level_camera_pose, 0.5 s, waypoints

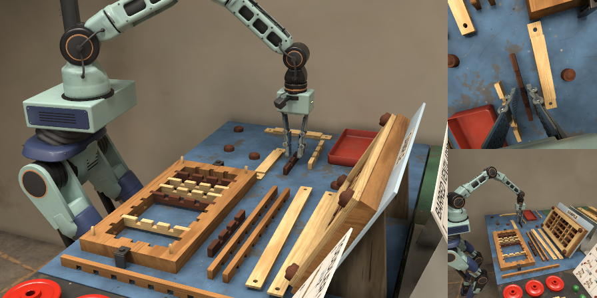R 188 614 1457, 0 100 0, -92 0 40, 22. Base. Camera 658, -1 38 92, 100 3 0
R547653614500600500408500540022 B500500500

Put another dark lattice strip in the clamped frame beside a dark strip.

R547658614500600500408500540022
